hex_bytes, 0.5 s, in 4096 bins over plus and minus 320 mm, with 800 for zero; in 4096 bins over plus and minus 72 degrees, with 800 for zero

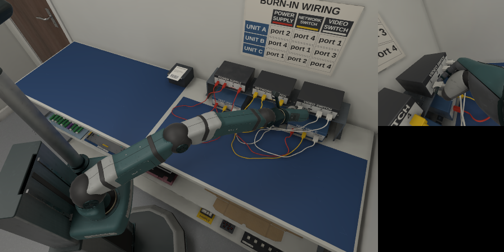R 403 798 687, 38 51 77, 90 1 -44, 5, tips 15 35 123, 16 64 126, 6 45 63. Base. Camera 1819, -8 78 62, 100 10 0

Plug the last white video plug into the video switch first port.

7FB803817800800800FFF8008077F97FF7F97FE800800800800800801
